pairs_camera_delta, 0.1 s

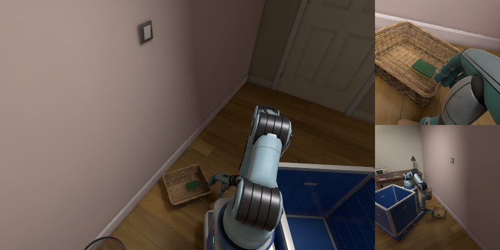R 185 424 1421, -27 79 56, -54 -60 59, 72, tips 18 11 148, 25 101 149, 4 101 149, -15 101 145, -33 104 130. Camera 1460, 1 -72 -70

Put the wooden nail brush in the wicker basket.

position x=+38 y=+23 z=-11 rotation rx=-1.9 ry=-1.7 rz=+1.1 grip=+1 thumb thumb_x=+0 thumb_y=-1 thumb_z=+0 middle middle_x=+0 middle_y=+0 middle_z=+0 ring ring_x=+0 ring_y=+0 ring_z=+0 little little_x=+0 little_y=+0 little_z=+0
